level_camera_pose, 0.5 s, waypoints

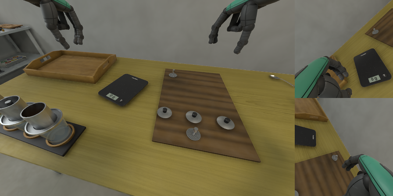R 233 117 364, -1 100 0, -34 0 94, 74, tips 15 2 124, 23 91 126, 7 91 125, -10 40 66, -22 39 59. L -228 111 366, 0 100 0, -35 0 -94, 27, tips 15 -26 125, 24 -68 126, 7 -68 126, -10 -41 66, -22 -39 60. Base. Head 0 24. Camera 530, 0 69 73, 100 1 0
R558529341499600500466500594074t500500500i500500500m500500500r500500500l500500500 L443528342500600500465500406027t500500500i500500500m500500500r500500500l500500500 B500500500 E500500

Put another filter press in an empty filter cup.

R557529340500600500466500594075 L442528341500600500466501406027r500500499l501500499 B527463436
